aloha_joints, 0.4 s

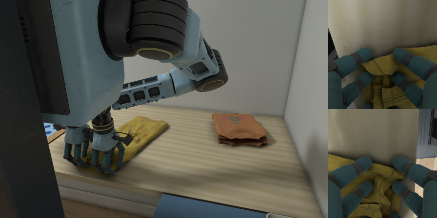R joints 64 18 -115 123 -133 81 121, 221 -20 20, 7 0 -100, -99 10 -7, 25, tips 19 -21 131, 19 21 131, -19 21 131, -19 -21 131. L joints 64 35 -115 131 -138 78 101, 234 83 19, 7 -1 -100, 99 -11 7, 25, tips 18 21 131, 19 -21 131, -19 -21 131, -19 21 131. Torso joints 756. Base. Camera -328 -364 465, 89 27 -38, 28 -96 -2
[1.114, 0.603, -2.015, 2.282, -2.407, 1.356, 1.771, 0.23, 0.018, 0.021, 0.131, 0.019, -0.021, 0.131, -0.019, -0.021, 0.131, -0.019, 0.021, 0.131, 1.116, 0.318, -2.002, 2.149, -2.323, 1.413, 2.113, 0.23, 0.019, -0.021, 0.131, 0.019, 0.021, 0.131, -0.019, 0.021, 0.131, -0.019, -0.021, 0.131, 0.756, 0.000, 0.000, 0.000]

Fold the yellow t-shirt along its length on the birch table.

[1.128, 0.618, -2.005, 2.299, -2.390, 1.363, 1.761, 0.24, 0.018, 0.021, 0.131, 0.019, -0.021, 0.131, -0.019, -0.022, 0.131, -0.019, 0.022, 0.131, 1.128, 0.328, -1.991, 2.163, -2.309, 1.420, 2.107, 0.24, 0.019, -0.022, 0.131, 0.019, 0.022, 0.131, -0.019, 0.022, 0.131, -0.019, -0.022, 0.131, 0.756, 0.000, 0.000, 0.000]
